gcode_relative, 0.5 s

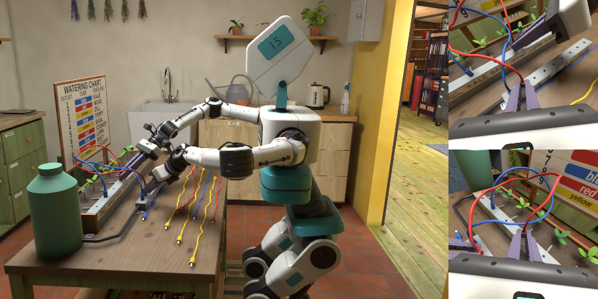R 679 79 96, 63 50 -60, 63 -78 1, 12. L 569 141 60, 64 -38 -67, -52 -86 -1, 12. Base. Camera 242 1375 570, 3 -96 -27, -100 -4 1

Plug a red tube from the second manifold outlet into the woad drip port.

T1 G91 G1 X2.0 Y1.5 Z9.7 A0.1 B0.2 C0.0 S0.1
T2 G91 G1 X2.2 Y-1.7 Z9.5 A0.0 B0.0 C0.0 S0.5
